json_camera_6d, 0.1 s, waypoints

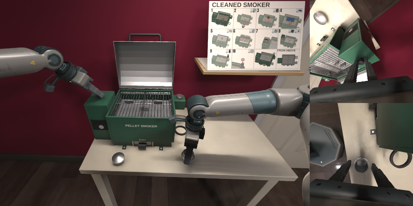R 150 229 647, 0 83 56, 29 -54 79, 78. L -272 -44 692, 31 40 86, -85 -30 44, 25. Base. Head -18 34. Camera 607, 0 -83 -56
{"right": {"position": [0.150, 0.229, 0.647], "rotation": [-0.957, -0.162, 0.241, 0.290, -0.539, 0.791], "gripper": 0.078}, "left": {"position": [-0.272, -0.044, 0.692], "rotation": [-0.434, 0.866, -0.249, -0.847, -0.298, 0.440], "gripper": 0.025}, "base": [0.000, 0.000, 0.000], "head": [-0.313, 0.594]}

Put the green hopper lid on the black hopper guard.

{"right": {"position": [0.150, 0.229, 0.647], "rotation": [-0.955, -0.163, 0.247, 0.295, -0.540, 0.788], "gripper": 0.038}, "left": {"position": [-0.272, -0.043, 0.692], "rotation": [-0.434, 0.866, -0.250, -0.847, -0.298, 0.440], "gripper": 0.039}, "base": [-0.001, -0.001, 0.000], "head": [-0.310, 0.594]}
